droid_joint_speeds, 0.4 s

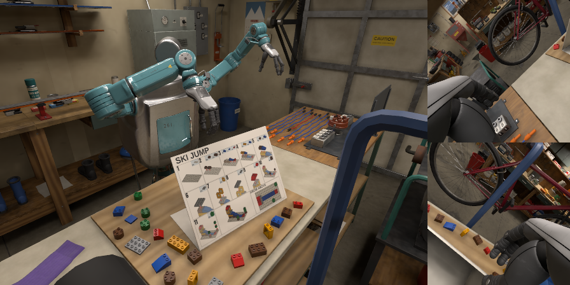R joints 119 33 -79 96 75 -99 69, 540 -154 330, 0 0 -100, 99 -17 0, 26, tips 15 27 124, 24 67 125, 6 67 125. L joints 41 107 12 99 108 -94 12, 347 480 407, 0 0 -100, -100 0 0, 96, tips 15 12 123, 21 -106 124, 4 -106 125. Torso joints 297. Base. Camera 1085 -670 657, -63 63 -45, 71 71 1

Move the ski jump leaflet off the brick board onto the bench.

[0.00, 0.00, 0.00, 0.00, 0.00, 0.00, 0.00, 0.73, 0.000, 0.000, 0.000, 0.000, 0.000, 0.000, 0.000, 0.000, 0.000, -0.01, 0.01, 0.00, 0.00, 0.00, 0.01, 0.00, 0.00, 0.000, 0.000, 0.000, 0.000, 0.000, 0.000, 0.000, 0.000, 0.000, 0.000, -0.011, 0.101, 0.083]
